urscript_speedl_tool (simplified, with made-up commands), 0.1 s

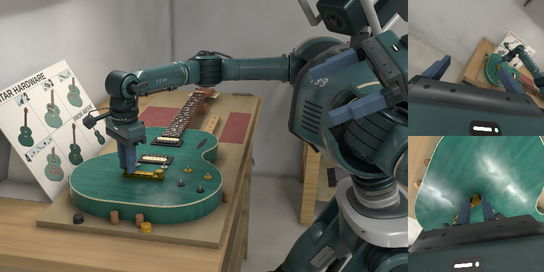R -187 514 1013, 0 100 0, -65 0 76, 24. L 183 205 644, -88 46 8, -4 -24 97, 110. Base. Camera 616, 0 39 92, 100 -1 0

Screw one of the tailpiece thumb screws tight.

right: speedl(in_tool([0.000, 0.000, 0.000, 0.00, 0.00, -1.94]), a=5)
right: rq_move(199)
left: speedl(in_tool([0.000, 0.000, 0.000, 0.00, 0.00, 0.00]), a=5)
left: rq_move(0)
set_base([0.000, 0.000, 0.00])
